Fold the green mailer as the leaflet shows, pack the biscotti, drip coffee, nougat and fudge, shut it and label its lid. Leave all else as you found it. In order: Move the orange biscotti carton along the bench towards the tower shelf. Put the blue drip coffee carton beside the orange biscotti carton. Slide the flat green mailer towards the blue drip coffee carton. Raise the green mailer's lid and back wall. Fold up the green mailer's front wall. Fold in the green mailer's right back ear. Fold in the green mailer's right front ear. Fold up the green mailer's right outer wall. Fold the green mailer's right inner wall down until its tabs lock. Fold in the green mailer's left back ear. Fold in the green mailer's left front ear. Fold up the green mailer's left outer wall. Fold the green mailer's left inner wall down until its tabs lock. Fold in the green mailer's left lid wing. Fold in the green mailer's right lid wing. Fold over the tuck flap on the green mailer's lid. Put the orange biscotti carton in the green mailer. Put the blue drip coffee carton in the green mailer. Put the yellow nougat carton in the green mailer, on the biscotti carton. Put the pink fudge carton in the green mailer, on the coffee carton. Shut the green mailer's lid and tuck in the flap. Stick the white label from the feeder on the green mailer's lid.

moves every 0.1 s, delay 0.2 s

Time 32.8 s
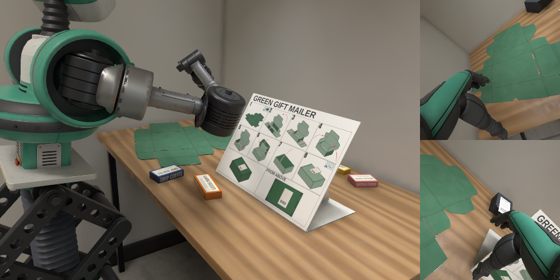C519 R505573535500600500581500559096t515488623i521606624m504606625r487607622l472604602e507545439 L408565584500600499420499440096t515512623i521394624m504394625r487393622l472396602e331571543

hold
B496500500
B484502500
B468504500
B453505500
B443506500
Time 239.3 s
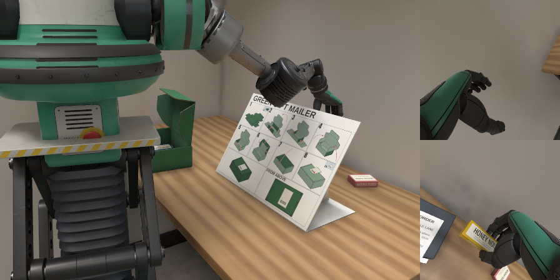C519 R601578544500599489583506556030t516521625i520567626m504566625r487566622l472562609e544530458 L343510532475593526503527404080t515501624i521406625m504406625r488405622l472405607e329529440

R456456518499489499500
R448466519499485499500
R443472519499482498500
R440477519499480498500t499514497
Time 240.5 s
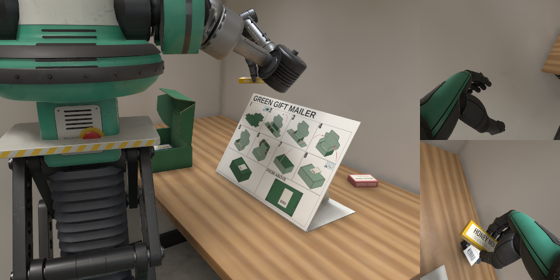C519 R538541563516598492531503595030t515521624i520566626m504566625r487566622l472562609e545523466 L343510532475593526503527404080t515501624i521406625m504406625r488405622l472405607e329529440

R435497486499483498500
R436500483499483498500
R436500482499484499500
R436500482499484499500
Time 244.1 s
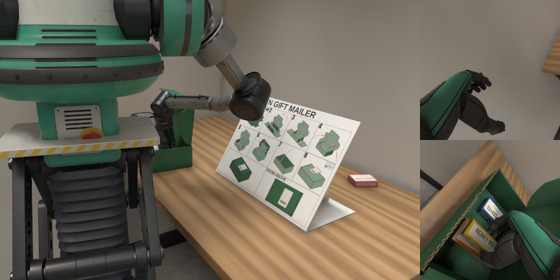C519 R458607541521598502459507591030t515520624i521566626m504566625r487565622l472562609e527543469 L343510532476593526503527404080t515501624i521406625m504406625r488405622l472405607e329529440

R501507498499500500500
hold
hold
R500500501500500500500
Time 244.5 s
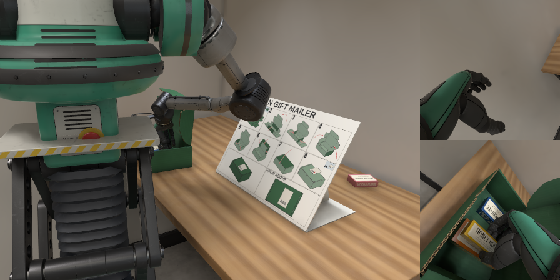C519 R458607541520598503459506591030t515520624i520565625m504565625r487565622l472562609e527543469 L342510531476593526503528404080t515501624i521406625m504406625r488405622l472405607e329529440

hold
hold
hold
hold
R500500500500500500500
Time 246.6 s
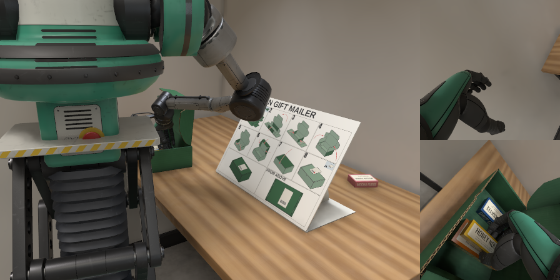C519 R458607541520598503459505591036t515518624i521568626m504568625r487567622l472564609e527543469 L342510532476593526503527404080t515501624i521406625m504406625r488405622l472405607e329529440

Rt500486500i500518500m500518500r500518500l499522499
Rt500484500i500518500m500518500r500518500l500519497
Rt500484499i500517500m500518500r500517499l501515495
Rt500488499i500513499m500514500r500515499l501511495
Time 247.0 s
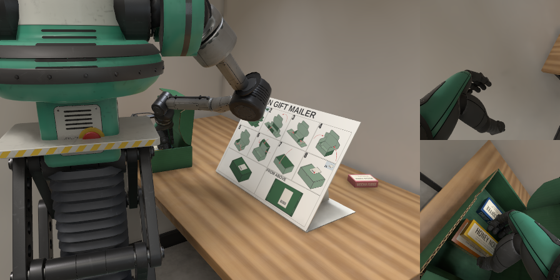C519 R458607541520598503459505591064t515506625i521585626m504584625r487582622l471585610e527543469 L343510532475593526503527404080t515501624i521406625m504406625r488405622l472405607e329529440

Rt500495499
hold
Rt500501500
hold
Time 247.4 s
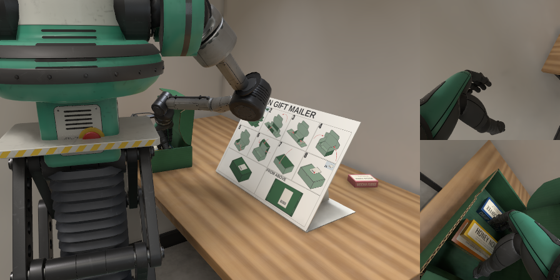C519 R458607541520598503459505591096t515490624i521603625m504603626r487602621l472601604e527543469 L343510532475593526503527404080t515501624i521406625m504406625r488405622l472405607e329529440

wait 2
R500495498501500499500
R499488496503500497500
R494474494506500495500
R487461492507500493500
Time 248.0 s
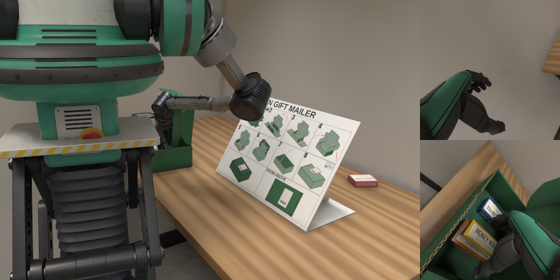C519 R458607541520598504459505591096t515491624i521603625m504603625r487603621l472602604e527543469 L343510532475593526503527404080t515501624i521406625m504406625r488405622l472405607e329529440

R472457489506500494500
R457463485
R455460485
R465450488500499499500
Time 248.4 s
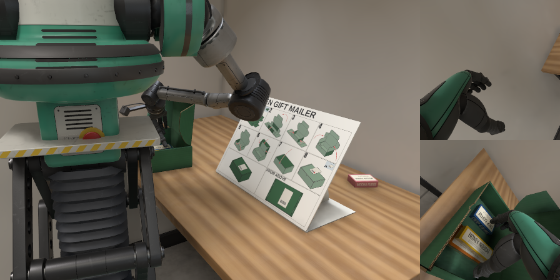C519 R453593538528595512460500592096t515491624i521603625m504603625r487603621l472602604e525544470 L343510532475593526503527404080t515501624i521406625m504406625r488405622l472405607e329529440

R480441492e480497521
R490437495500500500500e485492523
R505437502
R518441509
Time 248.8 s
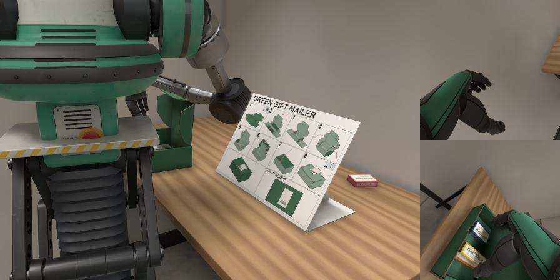C519 R438574533529595513459500591096t515491624i521603625m504603625r487603621l472602604e514547476 L342510532476593526503527404080t515501624i521406625m504406625r488405622l472405607e329529440

R534450517
R544458522499502500500
R553468522499506500500
R558476520500511501500
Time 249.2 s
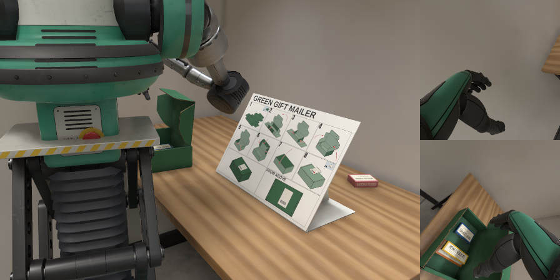C519 R444550536528595513459499591096t515491624i521604625m504603625r487603621l472602604e514541483 L342510532476593526503527404080t515501624i521406625m504406625r488405622l472405607e329529441

R562486517501516501500
R564493515501519501500
R564496513501521500500
R565497512500522501500
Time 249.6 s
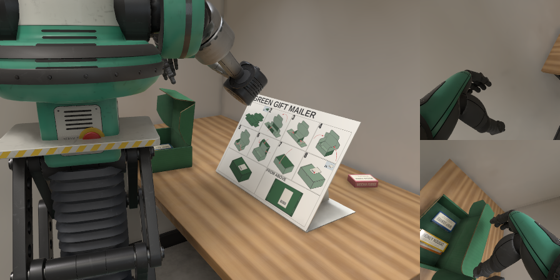C519 R464541543529595510469499595096t515491624i521604625m504603625r487603621l472602604e526535481 L343510532476593526503527404080t515501624i521406625m504406625r488405622l472405607e329529440

R565498512500523501500
R565498512500523501500
R565497512501522500500
R566497512501522500500
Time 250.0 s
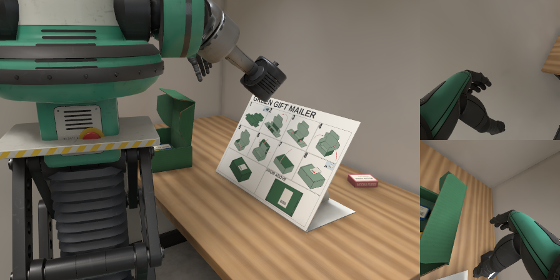C519 R494539550528596501502499600096t515491624i521604625m504603625r487603621l472602604e536531474 L343510532476593526503527404080t515501624i521406625m504406625r488405622l472405607e329529440

R566499510501522500500
R566501507500523501500
R565504500500522501500
R565506492501522500500
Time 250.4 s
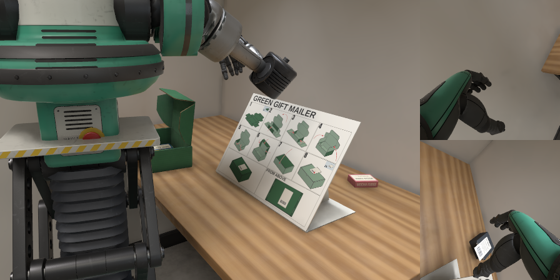C519 R520538554525597493533498595096t515491624i521604625m504603625r487603621l472602604e541528469 L343510532476593526503527404080t515501624i521406625m504406625r488405622l472405607e329529440

R563510484501521500500
R560513477500520500500
R558516472500519500500
R557517470500519500500
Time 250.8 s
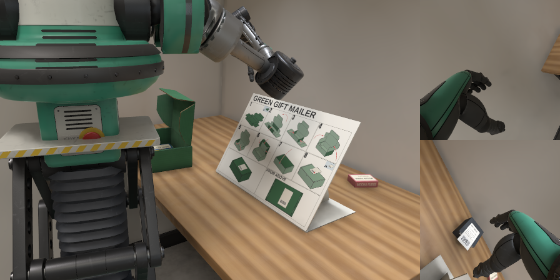C519 R546540552520597487560499580096t515491624i521604625m504603625r487603621l472602604e544528464 L343510532476593526503527404080t515501624i521406625m504406625r488405622l472405607e329529440

R556518469500519501500e501508478
R556518468500518501500
R556518468500518500500
R556518468500518500500
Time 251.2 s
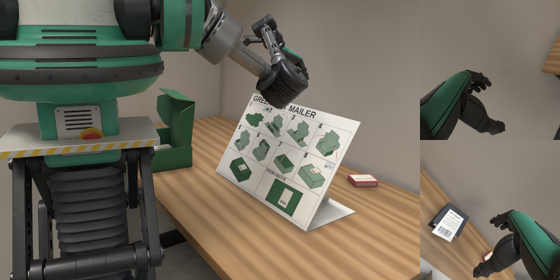C519 R567546543515597483577500564096t515491624i521604625m504603625r487603621l472602604e545531455 L343510532476593526503527404080t515501624i521406625m504406625r488405622l472405607e329529440

R556518468500519500500
R555519468500518501500
R551525467500517501500
R547532466499515500500e501500493
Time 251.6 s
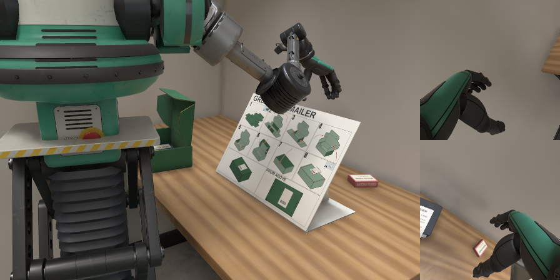C519 R593553528507598480592501540096t515491624i521604625m504603625r487603621l472602604e545533450 L343510532476593526503527404080t515501624i521406625m504406625r488405622l472405607e329529440

R540541465499513500500e499503490
R533546465500511499500
R528551465500509500500
R526552466500508500500
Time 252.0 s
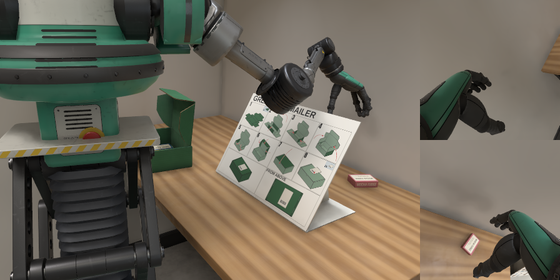C519 R613565515501598479598503519096t515491624i521604625m504603625r487603621l472602604e545533448 L343510532476593526503527404080t515501624i521406625m504406625r488405622l472405607e329529440

R518538476500506500500
R507520488
R501505498
hold
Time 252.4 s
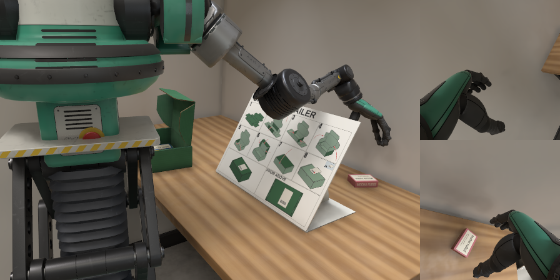C519 R623582503498598480600504508096t515491624i521604625m504603625r487603621l472602604e544536446 L343510532476593526503527404080t515501624i521406625m504406625r488405622l472405607e329529440

hold
Re503497497
R500500500e509489492
Re514482488
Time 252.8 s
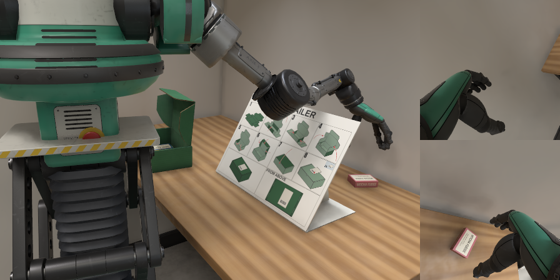C519 R623585502498598480600503507096t515491624i521604625m504603625r487603621l472602604e543536445 L342510532476593526503527404080t515501624i521406625m504406625r488405622l472405607e329529440

Re516477488
R500500499500500499500e516475489
Re516473491
R500500499500500500500e515473495
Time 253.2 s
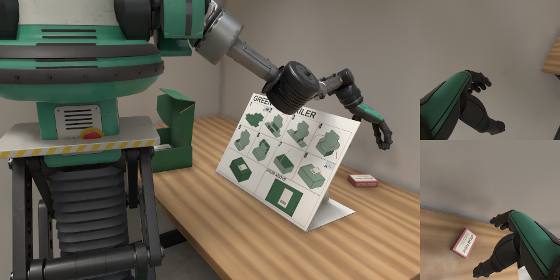C519 R623585502498598480600503507096t515491624i521604625m504603625r487603621l472602604e548530442 L343510532475593526503527404080t515501624i521406625m504406625r488405622l472405607e329529440

R500499499e513473497
Re512472500
R501499499e511472503
Re509473505
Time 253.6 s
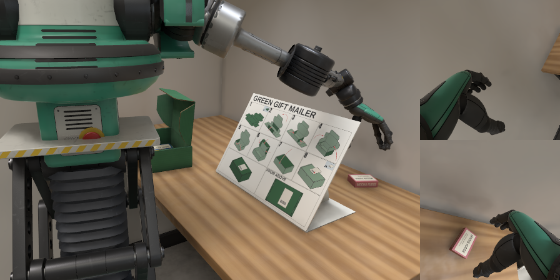C519 R623585502499598480600503507096t515491624i521604625m504603625r487603621l472602604e554519439 L343510532475593526503527404080t515501624i521406625m504406625r488405622l472405607e329529440

Re508473507
Re506476507
hold
R500499500500500500500
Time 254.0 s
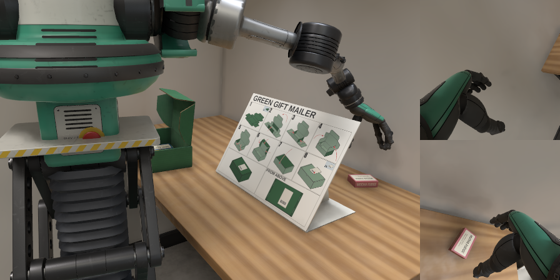C519 R623585502498598480600503507096t515491624i521604625m504603625r487603621l472602604e558508441 L343510532476593526503527404080t515501624i521406625m504406625r488405622l472405607e329529440

hold
hold
R503519498500501500500e497511507
R505538497e493523513
R507549497501500500500e491529519
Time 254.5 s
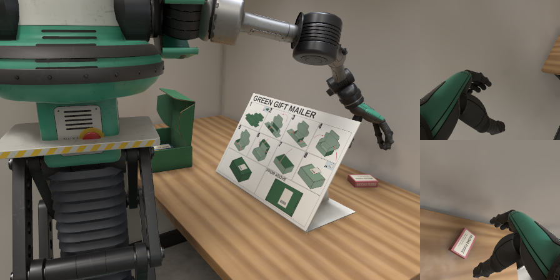C519 R623585502498598480600503507096t515491624i521604625m504603625r487603621l472602604e558504442 L343510532475593526503527404080t515501624i521406625m504406625r488405622l472405607e329529441

R506546497501500500500
R504529498
hold
hold
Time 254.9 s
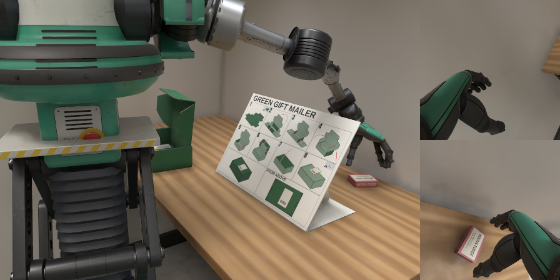C519 R626602501498598480600504506096t515491624i521604625m504603625r487603621l472602604e555515448 L343510532475593526503527404080t515501624i521406625m504406625r488405622l472405607e329529441

hold
R500500500
hold
hold
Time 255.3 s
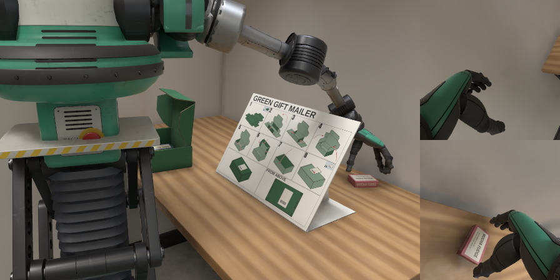C519 R626605501498598480600504506096t515491624i521604625m504603625r487603621l472602604e554517450 L342510532475593526503527404080t515501624i521406625m504406625r488405622l472405607e329529441

R500508500t500508501i500496501m500495500r500494500l500496502
R500516500
R499522501501499500500t500507501i500496500r500494500
R499521502t500505500i500497500m500495500r500494500
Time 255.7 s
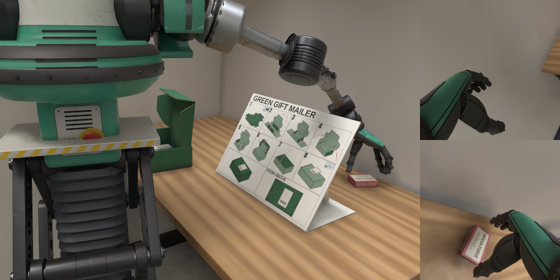C519 R626605501498598480600503506096t515491624i521603625m504603625r487603621l472602604e553518450 L343510532475593526503527404080t515501624i521406625m504406625r488405622l472405607e329529441

R499513502i500497500r500494500l500499501
Rt500504500i500496500m500495500r500494500
R500500500t500505500m500495500r500494500l500498501
Ri500497500m500495500r500494500l500495502
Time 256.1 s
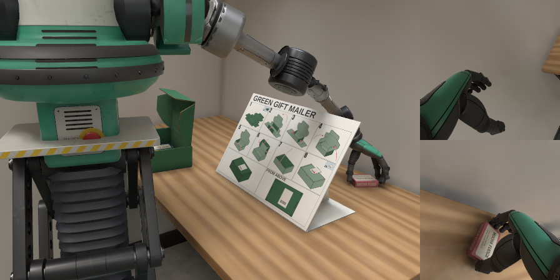C519 R626614501498598481600504507081t515501625i521597626m504596625r487593621l472598606e549524455 L343510532475593526503527404080t515501624i521406625m504406625r488405622l472405607e329529441

Rt500499500i500497500m500495500r500499500l500495502
Rm500495500
Ri500497500m500500499l501495501
Ri500497500m500501500l500493501
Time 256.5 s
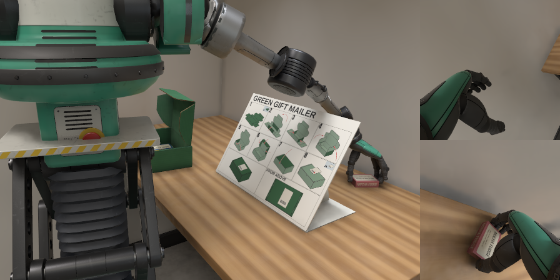C519 R626614501498598481600503507074t515503624i521593626m504590625r487589621l472593608e549524455 L343510532475593526503527404080t515501624i521406625m504406625r488405622l472405607e329529441

Rl500494500
Ri500497500l500495500
Rt500503500i500501500m500499500r500499500l500503500
Rt500508501i500498500m500497500
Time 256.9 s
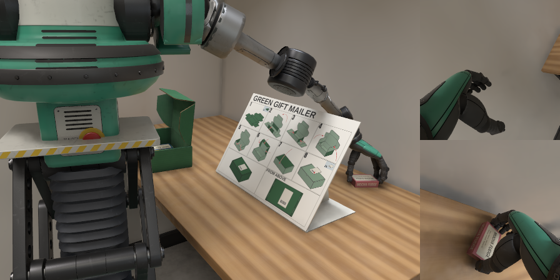C519 R626614501498598481600503507074t515501624i521590626m504590625r487589621l472584609e549524455 L343510532475593526503527404080t515501624i521406625m504406625r488405622l472405607e329529441

Rt500513500i500496500m500496499r500498500
Rt500513500i500494500r500497500
Ri500493500m500496500l500499500
Rt500512500i500492500m500494500l500498500
Rr500497500l500498500
Rm500495500
Rr500497500
hold
R500497500
R500488499
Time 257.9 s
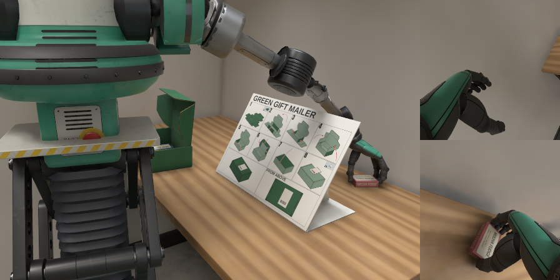C519 R626614501498598481600503507069t516504625i521588625m504588625r487587621l472586609e549524455 L343510532475593526503527404080t515501624i521406625m504406625r488405622l472405607e329529441

R500477501
R495467509
R488463519
R483462526
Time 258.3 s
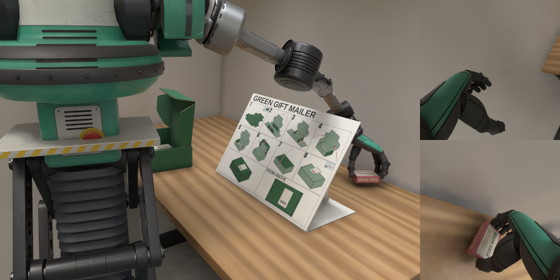C519 R626608501498598481600503507069t516504625i521588625m504588625r487587621l472586609e552520452 L343510532475593526503527404080t515501624i521406625m504406625r488405622l472405607e329529441

R482462529
R481462530
R483464529
R489477518t498512500r501497500
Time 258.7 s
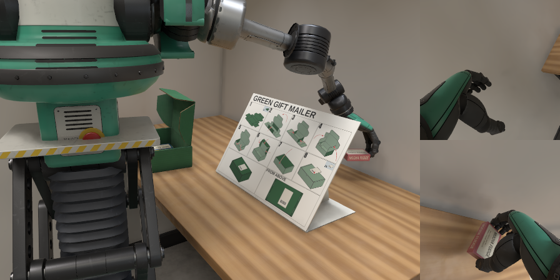C519 R619593512498598481600503507069t516504625i521588625m504588625r487587621l472586609e556511450 L343510532475593526503527404080t515501624i521406625m504406625r488405622l472405607e329529441

R496491507
R499499500
hold
hold
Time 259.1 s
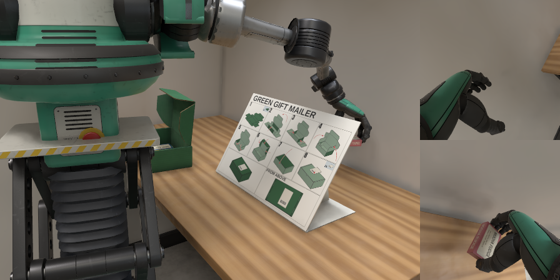C519 R615585518498598481600503507069t515504625i521588625m504588625r488587621l472586609e556507452 L342510532475593526503527404080t515501624i521406625m504406625r488405622l472405607e329529441

hold
Re497513497
Re494525495
R499501500e491532496
Re489531498
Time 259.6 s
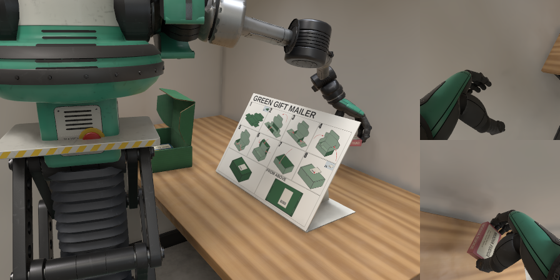C519 R615585518498598481600503507069t515504625i521588625m504588625r488587621l472586609e556509452 L343510532476593526503527404080t515501624i521406625m504406625r488405622l472405607e329529441

R499500501e487531500
Re485529503
Rt500513500e484529506
R499499501500500500500e482526508
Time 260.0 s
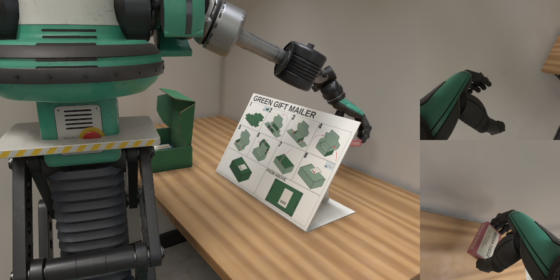C519 R615585518498598481600503507069t515504625i521588625m504588625r488587621l472586609e552521450 L343509532475593526503527404080t515501624i521406625m504406625r488405622l472405607e329529440

Re483523509
hold
hold
hold
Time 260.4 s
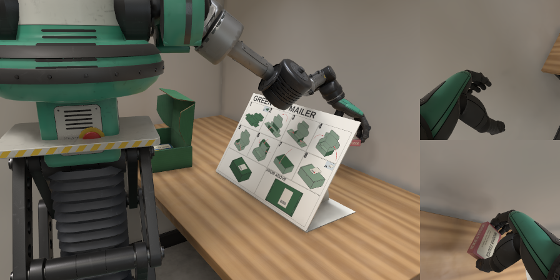C519 R615585518498598481600504507069t515504625i521588625m504588625r488587621l472586609e545532453 L343510532475593526503527404080t515501624i521406625m504406625r488405622l472405607e329529440

R489478509500496500500
R477458519500493500500
R470445525500491499500
R467447525499490499500
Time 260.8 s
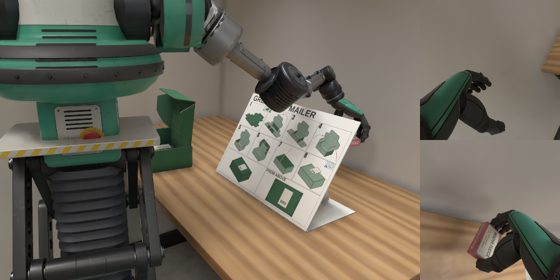C519 R614583519498598481600503508069t515504625i521588625m504588625r488587621l472586609e544533453 L343510532475593526503527404080t515501624i521406625m504406625r488405622l472405607e329529440

R462453527499487499500
R457461528499484500500
R450470529499481500500
R446476529499479499500
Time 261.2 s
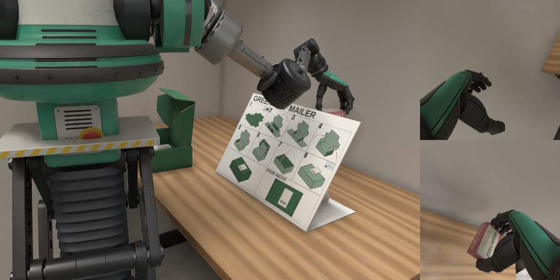C519 R601562529503598480597501523069t515504625i521588625m504588625r488587621l472586609e546531454 L342510532475593526503527404080t515501624i521406625m504406625r488405622l472405607e329529440

R443481530499477499500
R443482529499477499500
R442483529499477500500e501492513
R443483529498477500500e502489516
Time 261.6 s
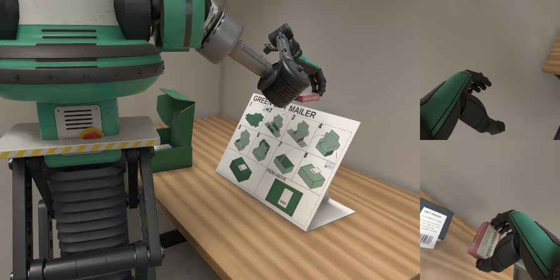C519 R580552540511598481587500549069t515504625i521588625m504588625r488587621l472586609e545530456 L343510532475593526503527404080t515501624i521406625m504406625r488405622l472405607e329529440

R443483529499477499500e500488519
R443483528499478499500
R440484525499478500500
R438486521499478500500
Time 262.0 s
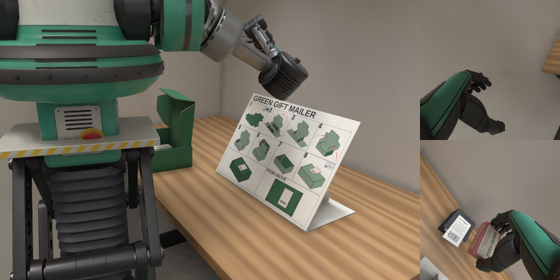C519 R557545552519597483568500574069t515504625i521588625m504588625r488587621l472586609e545527462 L343510532475593526503527404080t515501624i521406625m504406625r488405622l472405607e329529440

R436490515499478500500
R435493510499478499500
R434496503499479499500t501513500r499498500
R434498499499480500500
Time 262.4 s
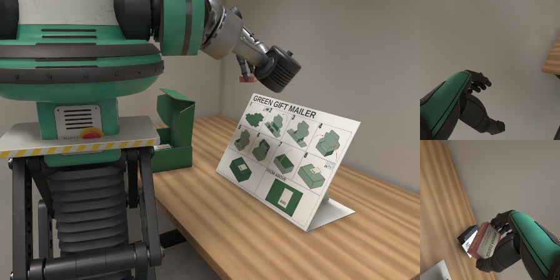C519 R533539560525596488543500590069t515504625i521588625m504588625r488587621l472586609e542524471 L343510532475593526503527404080t515501624i521406625m504406625r488405622l472405607e329529440

R433499496499481500500
R434500495499481500500
R434500495499481500500
R434500495499481500500
